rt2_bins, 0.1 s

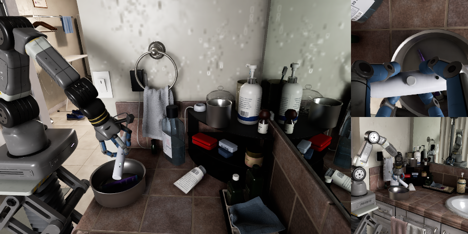R 408 -60 1010, 29 24 -93, -66 -65 -38, 35, tips 0 -24 121, 25 0 122, 0 25 122, -23 0 121. Camera 654 -665 1389, -10 91 -40, 100 9 -4

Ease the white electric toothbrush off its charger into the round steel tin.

0 124 129 125 127 131 131 214 128 128 128 128 128 128 128 128 128 128 128 128
